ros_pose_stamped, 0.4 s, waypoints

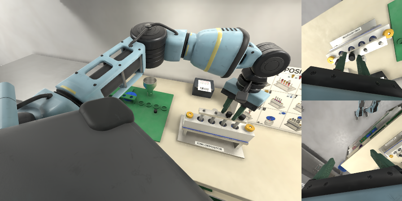R 349 -314 1305, 0 0 -100, 0 100 0, 110. L 537 90 1065, -1 0 -100, 14 99 0, 31. Base. Head 48 43. Camera 115 62 1409, 49 55 -68, 75 -67 0
right_pose: {position: {x: 0.3488, y: -0.3139, z: 1.3045}, orientation: {x: 0.000, y: -1.000, z: -0.002, w: 0.000}}
right_gripper: {position: 0.1100}
left_pose: {position: {x: 0.5366, y: 0.0904, z: 1.0654}, orientation: {x: -0.072, y: -0.997, z: -0.001, w: 0.004}}
left_gripper: {position: 0.0311}
base: {forward: 0.0000, left: 0.0000, turn_left: 0.000}
head: {pan: 0.842, tilt: 0.744}

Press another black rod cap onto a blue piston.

left_pose: {position: {x: 0.5295, y: 0.1139, z: 1.1074}, orientation: {x: -0.059, y: -0.998, z: 0.000, w: 0.004}}
base: {forward: -0.0001, left: 0.0000, turn_left: 0.000}
head: {pan: 0.841, tilt: 0.745}
